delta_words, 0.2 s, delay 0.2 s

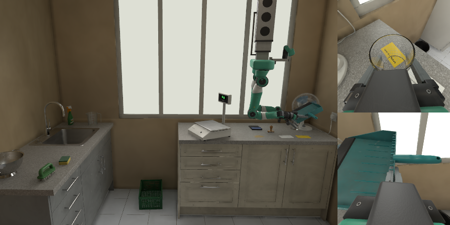R 1241 559 2136, 99 9 6, 4 18 -98, 3. L 1288 721 2364, 63 60 -50, -63 0 -78, 74. Base. Camera 1729, 0 24 97, 100 0 0

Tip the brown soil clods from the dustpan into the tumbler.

R right 63 up 31 near 38 tipnear 1 cw 6 tipright 6 close 3 L left 16 up 4 near 59 cw 1 close 10 B500500500
